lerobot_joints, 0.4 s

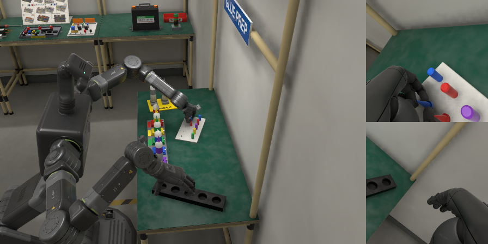R joints 127 81 -86 115 89 -83 29, 451 -368 1022, 0 0 -100, 100 9 0, 96, tips 15 -12 123, 21 106 124, 4 106 125, -13 107 122, -28 104 102. L joints 110 45 -121 87 60 -73 107, 604 366 766, 0 0 -100, -57 -82 0, 2, tips 18 -33 106, 19 -58 108, 6 -44 70, -10 -40 62, -21 -39 56. Torso joints 179. Base. Camera 401 -1154 1898, 8 80 -60, 99 -10 0
{"right_j1.pos": 126.6, "right_j2.pos": 81.0, "right_j3.pos": -86.1, "right_j4.pos": 114.8, "right_j5.pos": 88.6, "right_j6.pos": -83.4, "right_j7.pos": 29.4, "right_grip.pos": 100, "right_thumb_x.pos": 15.0, "right_thumb_y.pos": -12.0, "right_thumb_z.pos": 123.1, "right_index_x.pos": 21.1, "right_index_y.pos": 105.6, "right_index_z.pos": 124.2, "right_middle_x.pos": 3.9, "right_middle_y.pos": 106.3, "right_middle_z.pos": 125.3, "right_ring_x.pos": -12.5, "right_ring_y.pos": 106.7, "right_ring_z.pos": 121.6, "right_little_x.pos": -28.1, "right_little_y.pos": 104.4, "right_little_z.pos": 102.2, "left_j1.pos": 109.6, "left_j2.pos": 45.4, "left_j3.pos": -121.4, "left_j4.pos": 87.1, "left_j5.pos": 59.9, "left_j6.pos": -73.0, "left_j7.pos": 107.4, "left_grip.pos": 2, "left_thumb_x.pos": 17.8, "left_thumb_y.pos": -33.5, "left_thumb_z.pos": 106.4, "left_index_x.pos": 18.5, "left_index_y.pos": -57.8, "left_index_z.pos": 108.2, "left_middle_x.pos": 6.0, "left_middle_y.pos": -43.9, "left_middle_z.pos": 69.6, "left_ring_x.pos": -9.6, "left_ring_y.pos": -39.7, "left_ring_z.pos": 61.8, "left_little_x.pos": -20.6, "left_little_y.pos": -39.1, "left_little_z.pos": 56.1, "t1.pos": 178.9, "forward.pos": 0.0, "left.pos": 0.0, "turn_left.pos": 0.0}

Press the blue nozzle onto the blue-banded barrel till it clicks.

{"right_j1.pos": 126.6, "right_j2.pos": 81.0, "right_j3.pos": -86.1, "right_j4.pos": 114.8, "right_j5.pos": 88.6, "right_j6.pos": -83.5, "right_j7.pos": 29.4, "right_grip.pos": 100, "right_thumb_x.pos": 14.9, "right_thumb_y.pos": -12.0, "right_thumb_z.pos": 123.1, "right_index_x.pos": 21.1, "right_index_y.pos": 105.6, "right_index_z.pos": 124.3, "right_middle_x.pos": 3.9, "right_middle_y.pos": 106.3, "right_middle_z.pos": 125.3, "right_ring_x.pos": -12.6, "right_ring_y.pos": 106.7, "right_ring_z.pos": 121.6, "right_little_x.pos": -28.2, "right_little_y.pos": 104.3, "right_little_z.pos": 102.2, "left_j1.pos": 120.5, "left_j2.pos": 49.1, "left_j3.pos": -120.1, "left_j4.pos": 99.2, "left_j5.pos": 63.6, "left_j6.pos": -79.4, "left_j7.pos": 102.2, "left_grip.pos": 0, "left_thumb_x.pos": 18.4, "left_thumb_y.pos": -39.2, "left_thumb_z.pos": 103.3, "left_index_x.pos": 19.5, "left_index_y.pos": -51.6, "left_index_z.pos": 105.1, "left_middle_x.pos": 6.0, "left_middle_y.pos": -43.9, "left_middle_z.pos": 65.2, "left_ring_x.pos": -9.5, "left_ring_y.pos": -40.8, "left_ring_z.pos": 57.4, "left_little_x.pos": -20.6, "left_little_y.pos": -39.9, "left_little_z.pos": 52.6, "t1.pos": 178.7, "forward.pos": 0.0, "left.pos": -0.2, "turn_left.pos": 0.0}
